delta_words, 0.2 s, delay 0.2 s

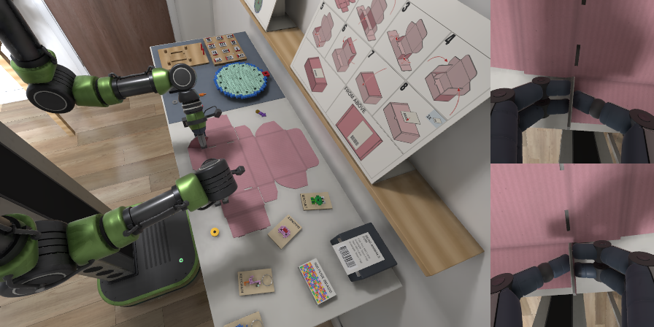R -63 680 310, 4 100 1, 33 0 -95, 0, tips 0 -7 127, 12 7 129, -12 7 129. L -132 680 509, 4 100 1, 33 0 -94, 0, tips 0 6 127, 12 -8 129, -12 -8 130. Base. Camera 723, 3 85 53, 100 -3 0

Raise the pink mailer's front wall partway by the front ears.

R right 24 down 9 away 9 tipnear 5 tipleft 16t500511494i500489494m500491495 L right 24 down 10 away 8 tipnear 6 tipleft 16t500489493i500511495m500511494 B500500500
